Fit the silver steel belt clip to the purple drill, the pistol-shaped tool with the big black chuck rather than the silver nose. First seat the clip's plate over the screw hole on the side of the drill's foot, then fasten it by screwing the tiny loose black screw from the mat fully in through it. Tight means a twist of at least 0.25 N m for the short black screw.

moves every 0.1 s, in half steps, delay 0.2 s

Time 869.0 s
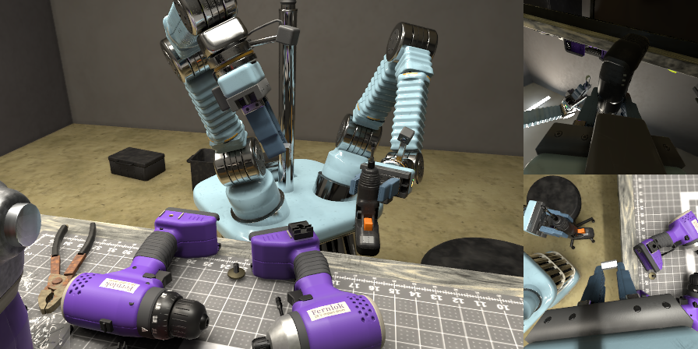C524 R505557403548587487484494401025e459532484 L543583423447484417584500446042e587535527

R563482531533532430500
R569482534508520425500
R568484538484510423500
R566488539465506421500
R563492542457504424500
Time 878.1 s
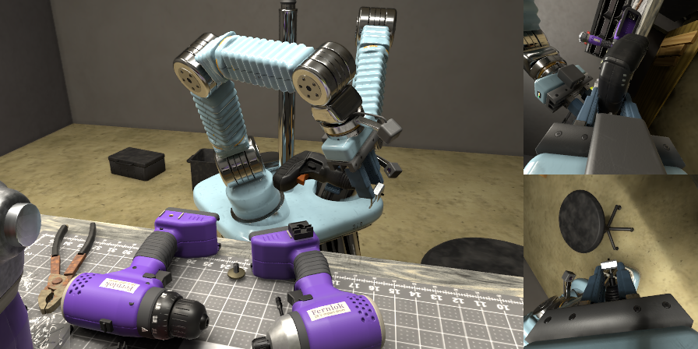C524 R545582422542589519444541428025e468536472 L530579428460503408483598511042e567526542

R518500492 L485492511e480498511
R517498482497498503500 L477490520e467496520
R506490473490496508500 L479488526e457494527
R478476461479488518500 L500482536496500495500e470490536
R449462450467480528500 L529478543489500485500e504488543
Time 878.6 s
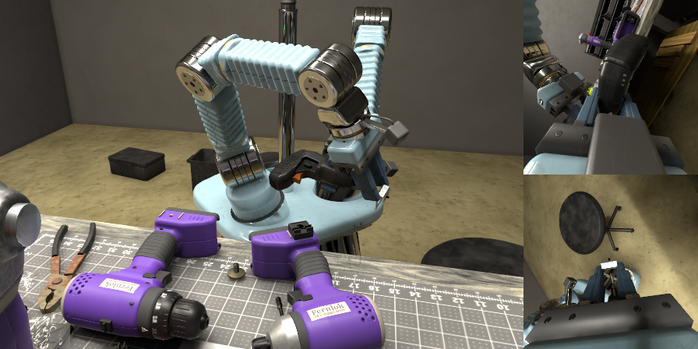C524 R547583420541589519444541427025e470538469 L527579429460503408483598511042e564526544

R429452448459472535500 L554466541476500466500e529488543
R421452455455468536500 L559454531463500447500e534490537
R419454466453464535500 L558444522456500433500e530490532
R419458473453462535500 L560442520452500428500e529494530
R420462475455460534500 L560442522450500428500e533496529
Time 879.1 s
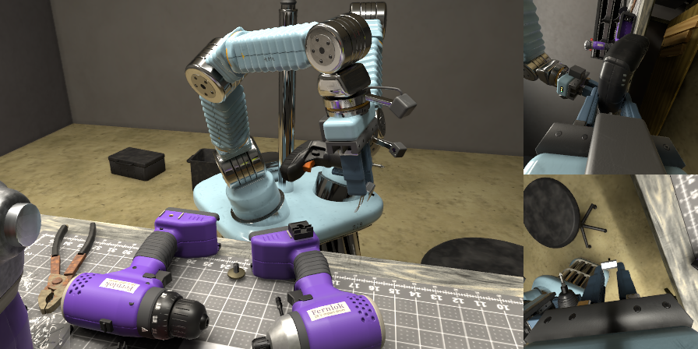C524 R535575409519598499454508412025e474538469 L534573438460499408504600497042e565523554

R419466473455460534500 L560442522450500428500e537498528
R419474473457458534500 L556444521450500428500e536498524
R420482475457458534500 L553446520450500428500e532500521
R421488474459456535500 L544454517450500428500e523500513
R422488476464456536500 L534462514450500428500e512500504
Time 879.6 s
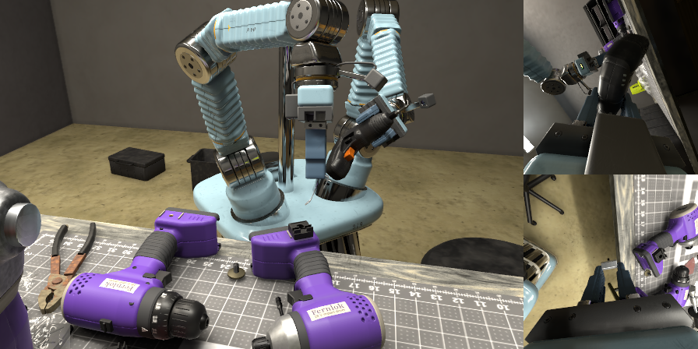C524 R514567400497592461493461408025e465530486 L549559443455488411564565459042e575522563

R423488478467458541500 L523474511452500428500e498500494
R423488480471460546500 L513482508452500428500e487500487
R426488481475462551500 L504490505452500428500e479500482
R426488481480464553500 L499494504450500426500e473500477
R430486482483466555500 L499496504450500426500
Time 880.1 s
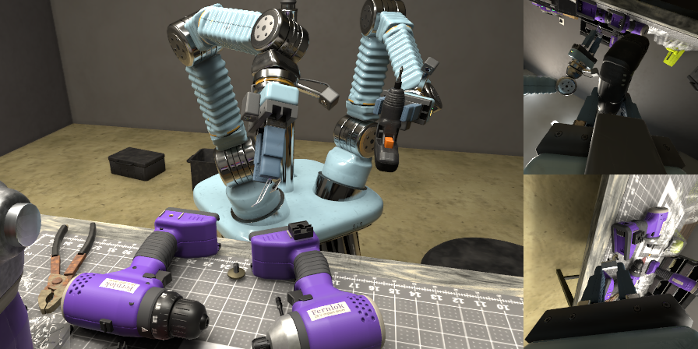C524 R497565395489576436536443426025e460526500 L556553445447484417584504446042e576522563

R430484482485468556500 L497496503450500428500
R433482483486466558500 L499496503452500428500e473502482
R433480483488468559500 L499496503451500426500
R433480485491470560500 L499496503451500426500
R438480485492470558500 L499498503451500426500e473502488
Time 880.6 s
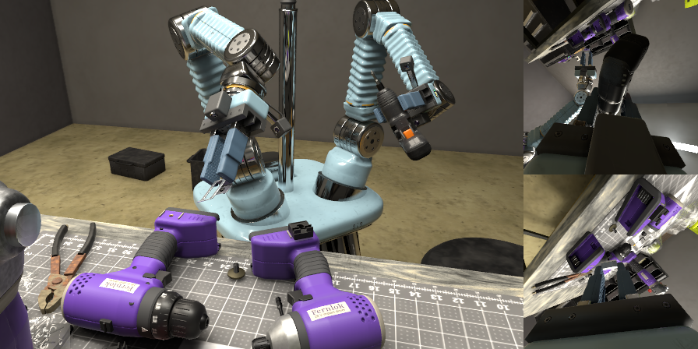C524 R480563389480558421578460451025e458525509 L556553446438487423564436459042e570522558

R449494488495476548500 L499498503452500428500
R464514493495482534500 L494498502452500428500
R480532496496490520500 L496498499450500426500e464504493
R492538501 L493500498450500426500
R499528503 L493498498451500426500
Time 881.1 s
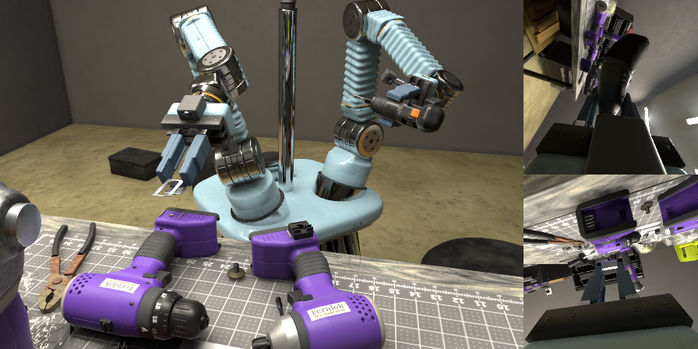C524 R466563385477542412596498473025e458524513 L555553446433499426504400497042e562523556

R501514504 L493498498452500428500e458506500
L495498498451500426500
R501496502 L492498496450500426500
L495496498450498428500e449510500
L495496498450498428500
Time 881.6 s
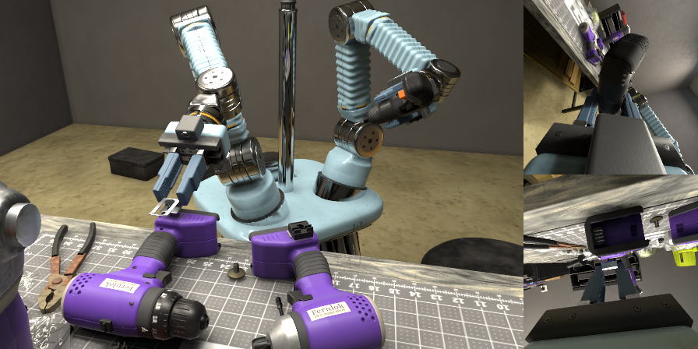C524 R465568385477542412597499474025e458525512 L553554445435510424451419532042e554524556

L495496498453500429500
L495496498456500433500
L497496499465500446500e455516498
L497496499474498462500
L500496500485498480500
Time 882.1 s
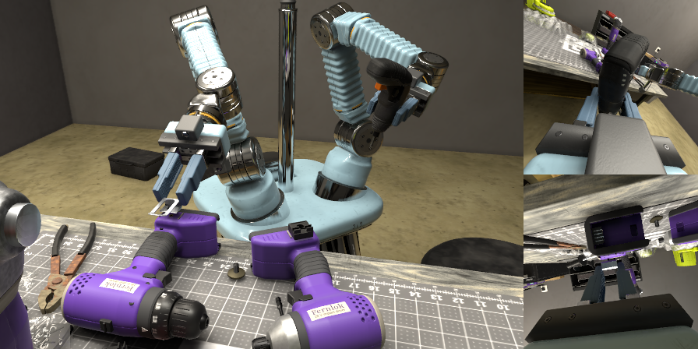C524 R465568385477542412597499474025e458525512 L552554443444516419417483554042e540527556

L501496502492500490500
hold
L501496502
hold
R501498502
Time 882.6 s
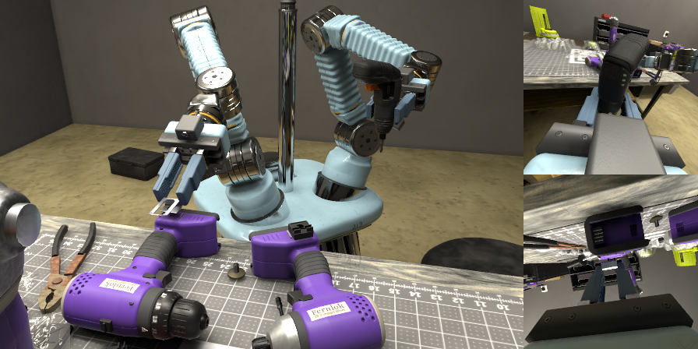C524 R465568385477542412597499474025e458525512 L551554443446516417416500554042e537528556

R501502502
R501508504
R499508504
R499508503
R501508502
R501506502
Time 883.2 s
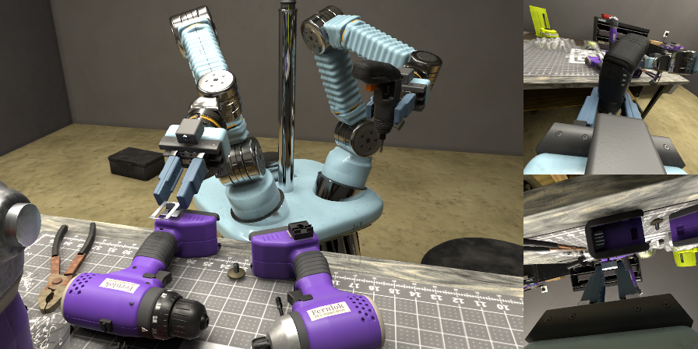C524 R465570385477542412597499474025e458525512 L551554443446516417416499554041e537528556

R501506502
hold
hold
R501502502 L490496495498498501500
R501500502502500499517 L477496489e500498506
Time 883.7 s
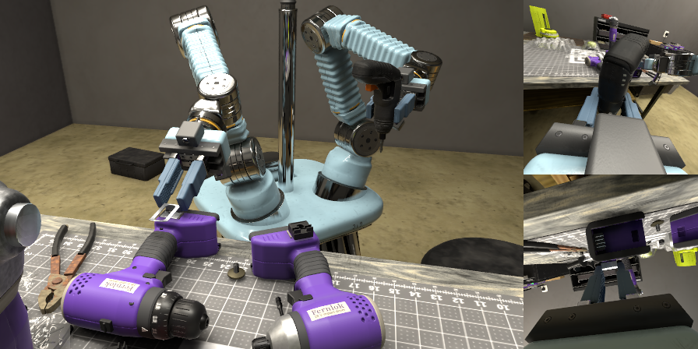C524 R465570385477541412597499474025e458525512 L551554443446516417416499554041e537528555

L467496484500496500500e507494514
L464494483500496500500e512492517
L463494483498496501500e501498510
R501492504 L464496481498496501500e501498504
R505482513 L467496484498496501500e506496504
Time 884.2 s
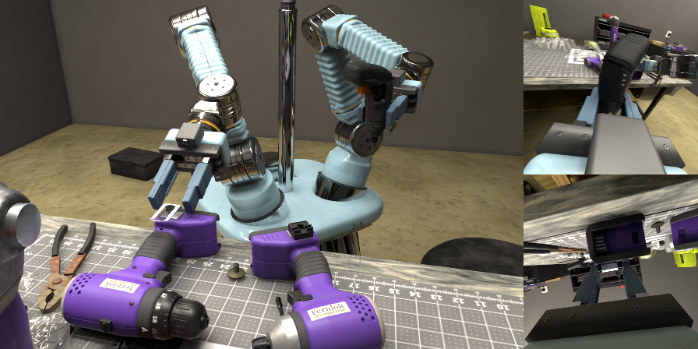C524 R465571385477542412597499474042e458525512 L545554439449516416415499552041e538528558

R510466530501500502530 L473496488e503498503
R526446552499494509500 L484494495498498501500e498500501
R544432567497486516500
R575434572494474532500
R595446569493462547500e492508564 L501496504500500500500
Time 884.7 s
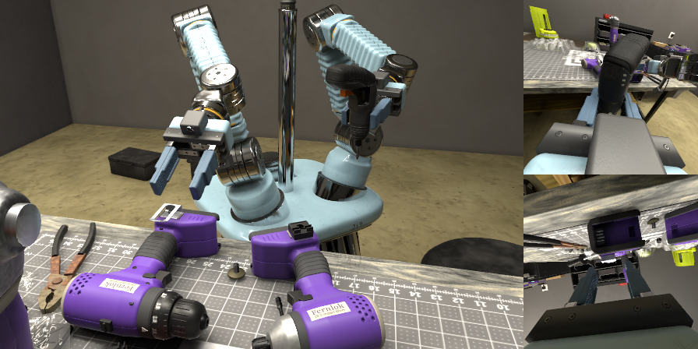C524 R468564392477541411597502476065e459524521 L539555435451516414413500550041e538528558

R602458563490456556500
R591462558486456560500
R580466555482458559500
R573466553480460560500
R567466553478460560500
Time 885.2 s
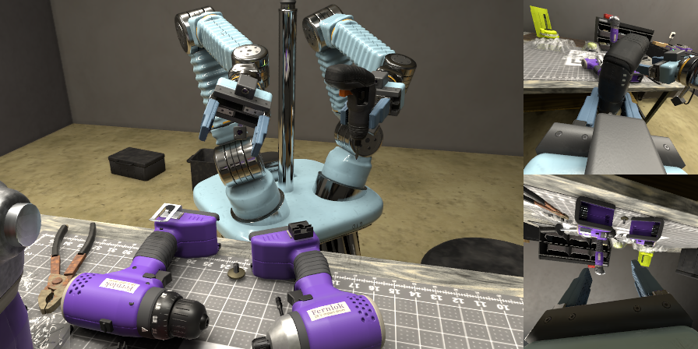C524 R487553406491528404593537502072e457526533 L539555435451516414413500550041e538528558

R565466554478460560500
R561468555476460559500
R560468558473458558500
R559468560473458556500
R558466565472458554500
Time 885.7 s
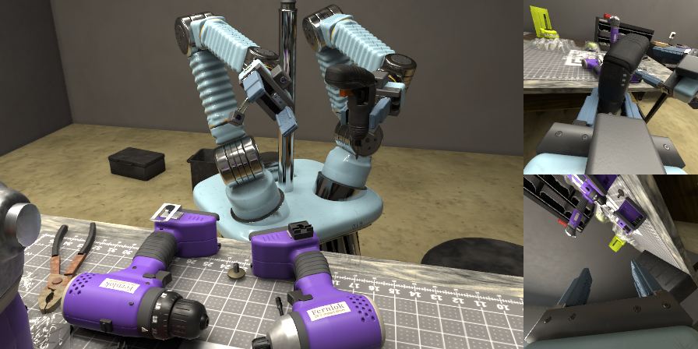C524 R505545420517510402555582518072e453531546 L539555435451516414413500550041e538528558

R561464572469456551500
R561462574469456546500
R563468555475462538500
R560474522480472528500
R556484485489484517500
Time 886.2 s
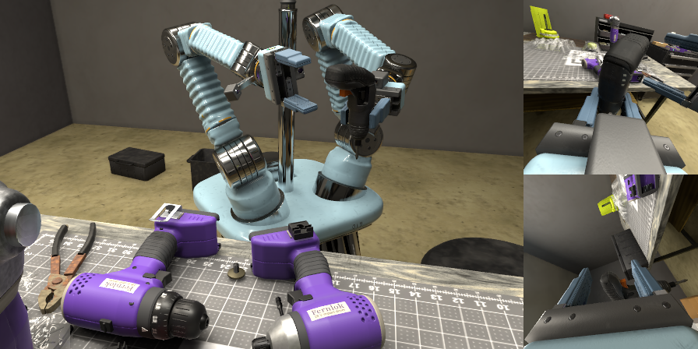C524 R519538436549500413510599506072e442537551 L539555435451516414413500550041e538528558

R546492461
R538496455
R528496463
R516494480
hold
